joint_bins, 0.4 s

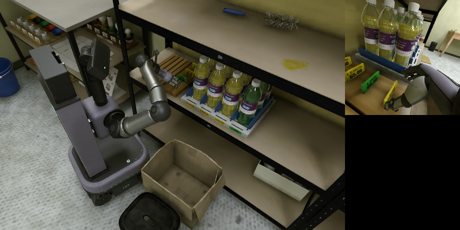R joints 143 42 85 117 90 115 -30, 421 -114 682, 56 15 -81, 25 -97 0, 74, tips 13 -4 104, 18 83 105, 3 83 105, -10 83 102. Torso joints 196. Base. Camera -167 -947 1521, 39 55 -74, 82 -58 0

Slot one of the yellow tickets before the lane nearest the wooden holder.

129 127 126 128 129 127 128 231 128 127 128 128 129 128 128 123 128 128 126 128 128 128 128 128
